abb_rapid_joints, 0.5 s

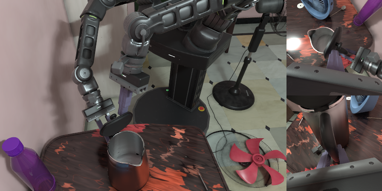R joints -5 73 13 61 17 34 -83, 674 136 101, 18 68 -71, 96 -26 0, 23. L joints 22 37 43 85 -57 62 35, 654 190 283, 34 2 -94, 0 -100 -2, 0. Torso joints 562. Camera 949 522 807, -53 -45 -72, -64 77 0
T_ROB_R: MoveAbsJ [-4.6,72.8,13.0,60.6,17.3,34.0,-83.2], vmax, fine, tool0;
T_ROB_R: g_MoveTo 22.8;
T_ROB_L: MoveAbsJ [21.8,37.1,42.7,84.6,-57.3,61.6,34.6], vmax, fine, tool0;
T_ROB_L: g_MoveTo 0.0;
Set_torso [561.8];

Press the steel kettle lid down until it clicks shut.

T_ROB_R: MoveAbsJ [-4.6,72.9,13.0,60.4,17.3,34.2,-83.1], vmax, fine, tool0;
T_ROB_R: g_MoveTo 0.1;
T_ROB_L: MoveAbsJ [27.6,40.1,40.1,81.3,-57.0,57.1,26.4], vmax, fine, tool0;
T_ROB_L: g_MoveTo 0.1;
